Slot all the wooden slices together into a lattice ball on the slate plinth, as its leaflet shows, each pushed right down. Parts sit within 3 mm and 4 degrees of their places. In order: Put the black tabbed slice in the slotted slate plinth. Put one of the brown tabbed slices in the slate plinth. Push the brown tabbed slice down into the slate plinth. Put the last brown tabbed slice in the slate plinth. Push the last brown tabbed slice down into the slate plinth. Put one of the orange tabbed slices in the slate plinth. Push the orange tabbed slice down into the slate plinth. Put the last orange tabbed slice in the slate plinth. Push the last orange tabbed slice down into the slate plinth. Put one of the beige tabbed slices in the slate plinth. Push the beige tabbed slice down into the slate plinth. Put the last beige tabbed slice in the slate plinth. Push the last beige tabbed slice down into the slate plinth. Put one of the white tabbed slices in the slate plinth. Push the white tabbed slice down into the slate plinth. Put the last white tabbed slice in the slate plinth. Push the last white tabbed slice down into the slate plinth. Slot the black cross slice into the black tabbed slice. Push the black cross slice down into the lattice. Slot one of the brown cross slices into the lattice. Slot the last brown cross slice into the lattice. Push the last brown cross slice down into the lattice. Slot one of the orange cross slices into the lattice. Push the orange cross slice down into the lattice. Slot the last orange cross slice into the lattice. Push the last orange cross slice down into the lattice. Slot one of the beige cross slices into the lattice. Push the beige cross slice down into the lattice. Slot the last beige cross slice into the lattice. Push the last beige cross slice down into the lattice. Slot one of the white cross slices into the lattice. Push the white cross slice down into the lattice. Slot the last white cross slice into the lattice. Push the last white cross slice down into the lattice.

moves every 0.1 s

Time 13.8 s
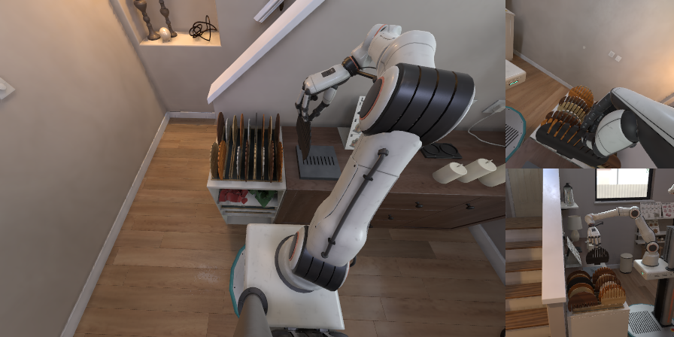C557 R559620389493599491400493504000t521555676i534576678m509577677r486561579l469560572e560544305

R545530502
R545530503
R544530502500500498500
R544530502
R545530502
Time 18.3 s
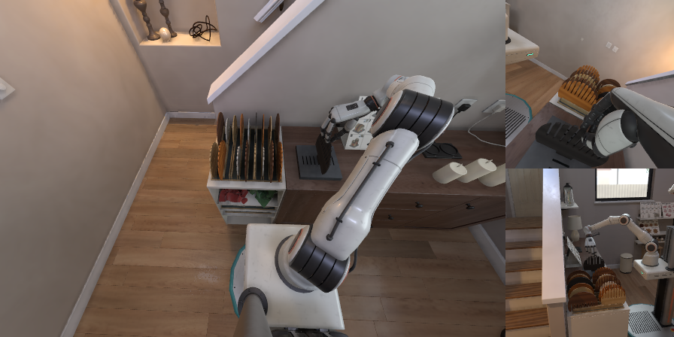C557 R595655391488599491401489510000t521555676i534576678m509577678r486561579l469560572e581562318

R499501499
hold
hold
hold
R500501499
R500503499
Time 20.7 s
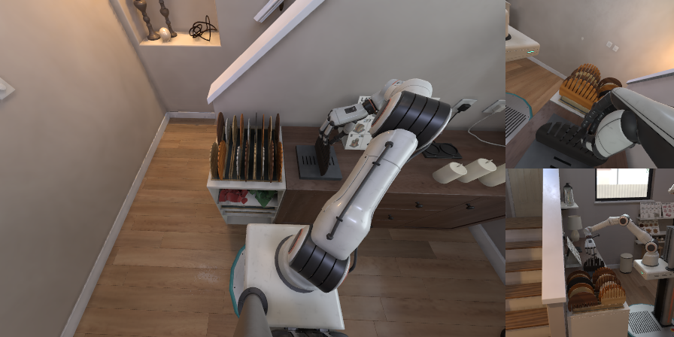C557 R595658391488599491401489511007t521552676i534581678m509581678r486557584l469557576e581563319

R499486499500501500500t501499500r500500504l501499507
R499486499500500500500r500500503l501499506
R497486499500498499500
R494488499500497497500r500500503l500500502
R492496499500495496500r500500503
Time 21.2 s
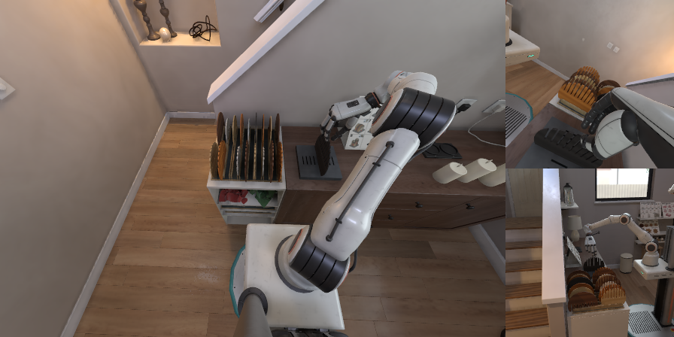C557 R594651391491599491401491509009t522551676i534582678m509581678r486557590l470556584e579560317

R491502499500494496500r500500503
R494506499500497497500
R498506499
R500505499r500500501
R500504499
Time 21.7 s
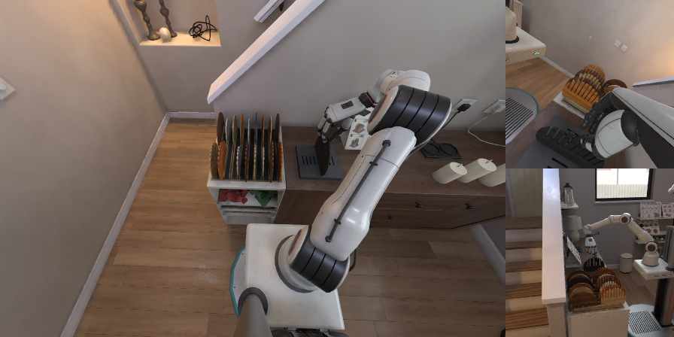C557 R592654391495599491400496503008t522551676i534582678m509581678r486557593l469556584e577560318

hold
Rt500499501
hold
Rt499499501
R498498499t499496501i500502500m500502500
R495484498t499495501
R490470497501500500500m500502500
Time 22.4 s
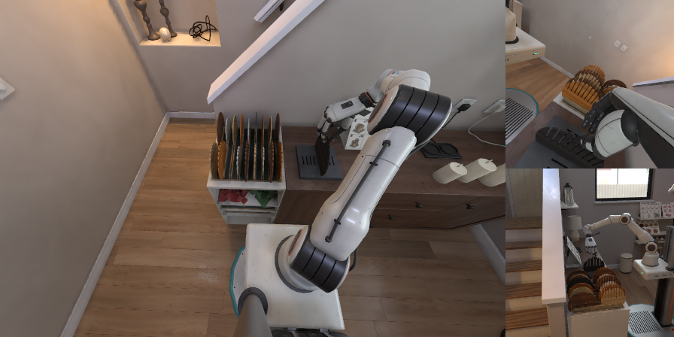C557 R591652391495599491400495504012t521549677i534583678m509583678r486557594l469556584e576559317

R474474496t500499500
R458487495501500500500
R450495495t501501499
R449497494501500500500
R451498494
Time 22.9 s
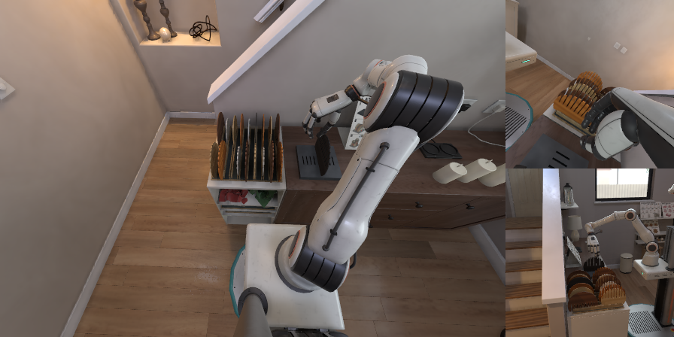C557 R571644389496600493400497503013t521549676i534583678m509584678r486557594l469556584e565548310

R450498494502500501500
R450498494
R449498494502500501500
R450498494
R450498494502500501500
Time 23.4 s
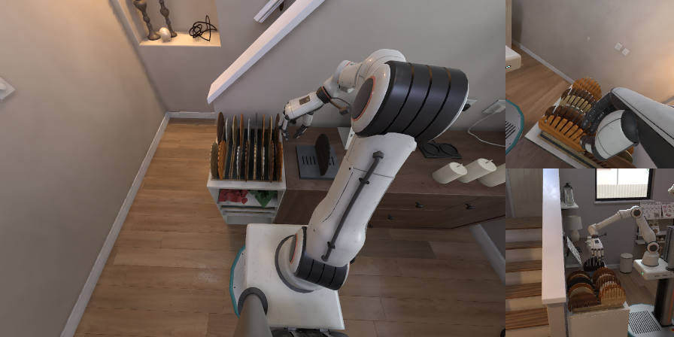C557 R543644386497600495400497503013t522549676i534583678m509584678r486557594l469556584e554541302

R451498494
R450498493502500502500
R450498493502500502500
R450498494502500501500
R452500495502500501500
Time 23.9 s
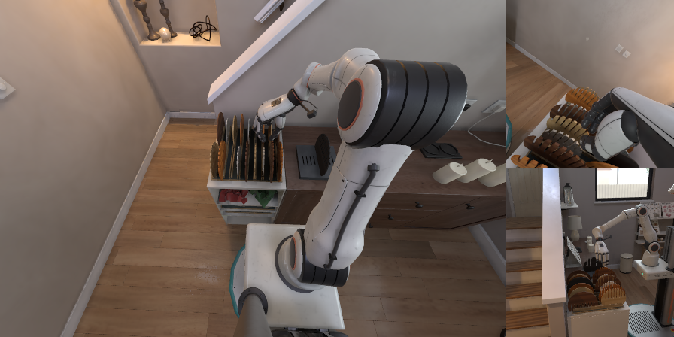C557 R516644383497600497400497503013t522549676i534583678m509584678r486557594l469556584e545538296

R455503495
R458508494502500502500
R463511495
R478508497
hold
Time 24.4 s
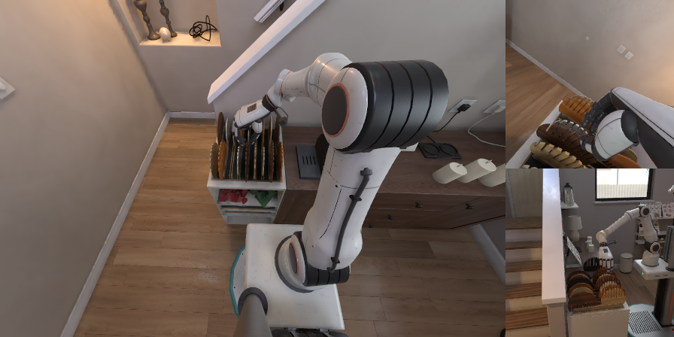C557 R496648381497600499400497503013t522549676i534584678m509584678r486557594l469556584e540537295

hold
hold
R501499499
hold
hold
R502499499
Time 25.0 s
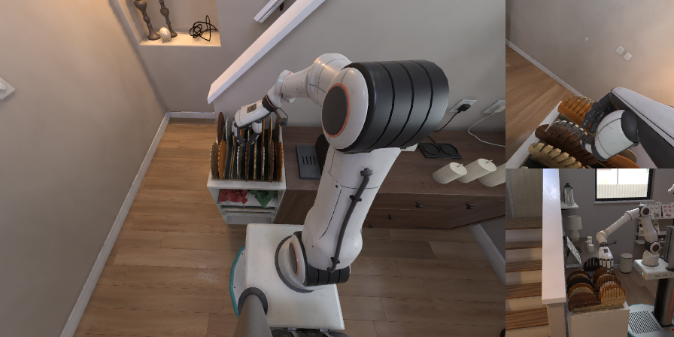C557 R495648381495600500400495503013t522549676i534584678m509584678r486557594l469556584e540537295

hold
hold
hold
R501507499
R501514499
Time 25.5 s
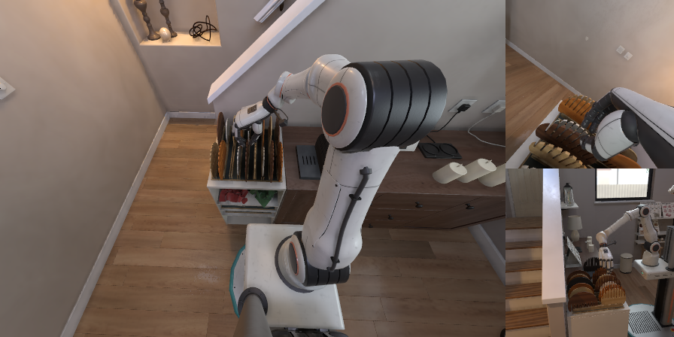C557 R496650381495600499400495503013t522549676i534584678m509584678r486557594l469556584e540537296

R500518499
R500517499
R501517499501500500500
R501515499
R501509498
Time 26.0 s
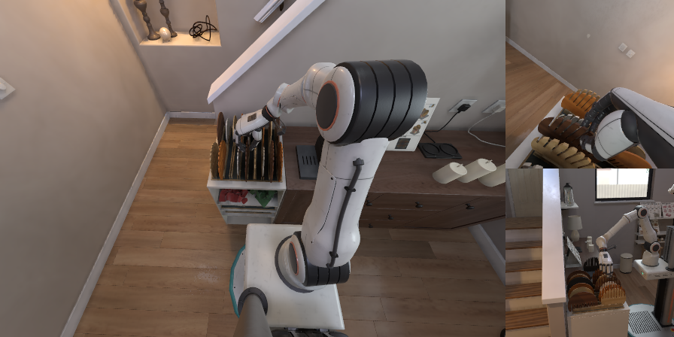C557 R496660381495600500400495503013t522549676i534584678m509584678r486557594l469556584e540539300

hold
hold
hold
Rt500502500i500497500m500498500
Rt500504500i500495500m500495500
Ri500495500
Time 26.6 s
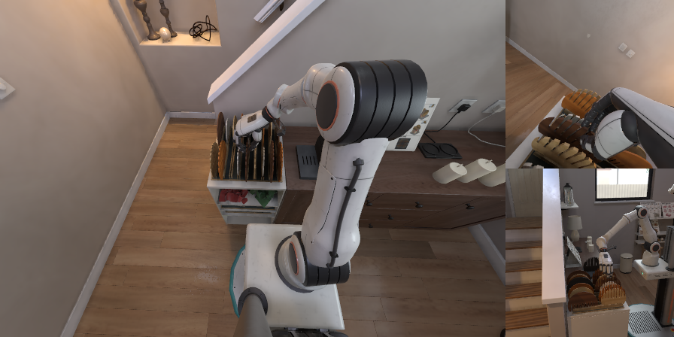C557 R496660381495600500400495503011t522550676i534582678m509583678r486557594l469556584e540539300

Rt500504500i500494500m500495500
Rt500503500i500494500m500495500
Rt500504500m500495500
Rt500503499i499498499m500499499l501500500
Rt501508497i498497498m500499498r500500497l501500498
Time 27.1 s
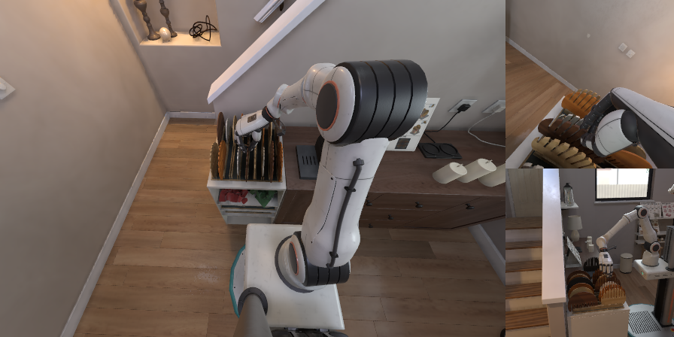C557 R496660381495600500400495503002t522553677i534576679m509576678r486557594l469556584e540539300

Rt501513495i498494497m499496497r500500496l501501496
Rt501513495r500500496
R501497499t501512496i498493497m499494497r500500496l501501496
R501489499r500500496l501501497
R501480499m500495498r500501496l501501497
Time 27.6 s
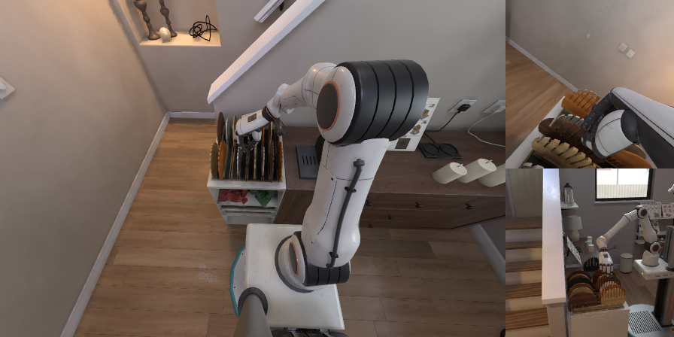C557 R496658381495600500400495503000t521555676i533576678m508576677r486557588l470557579e540539299

R500472499i499493498r500501496l500501497
R500467499
R500457499r499501496l500501497
R501450499
R501447499r499501497l500501497
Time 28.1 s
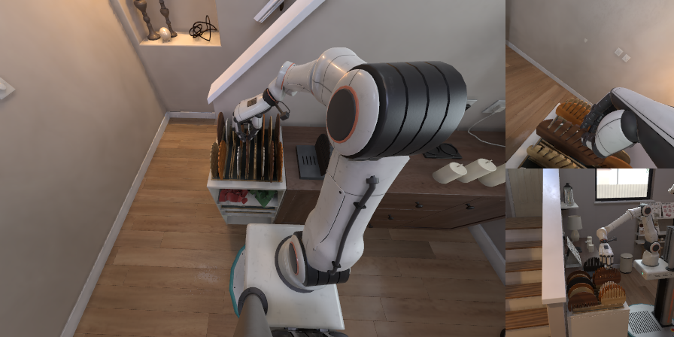C557 R496638381495600501400495503000t521555676i534576678m509576678r486558582l470559574e541535290

R502446499
R504446499r500502498
R509450499499500499500
R524462501
R539475504
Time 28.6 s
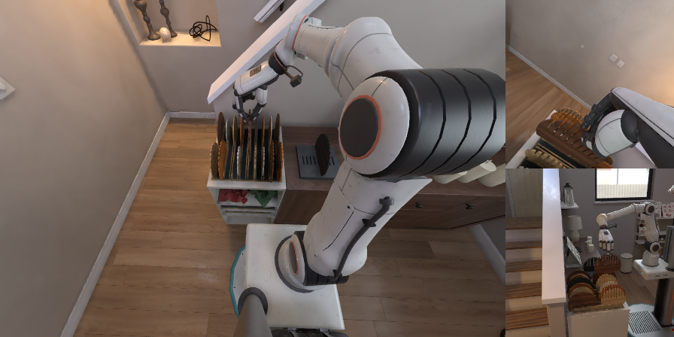C557 R501612381496600501400496503000t521555676i534576678m509576678r486560580l469559572e542533284

R549487505499500499500
R552496505
R553500505499500498500
R553501505
R553500505499500498500
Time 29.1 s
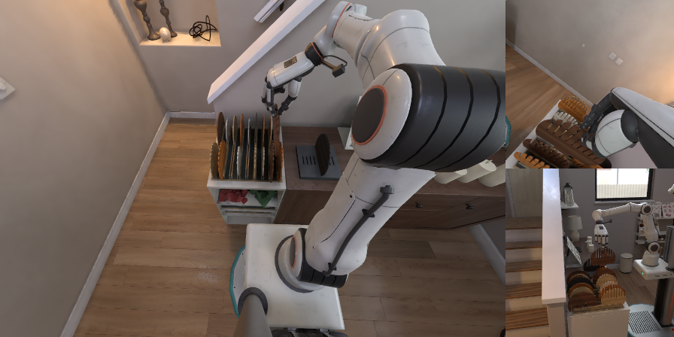C557 R528609384497600501400497503000t521555676i534576678m509576678r486560580l469559572e547535287

R553501505
R553501505499500498500
R554501504
R553501504499500497500
R553501505
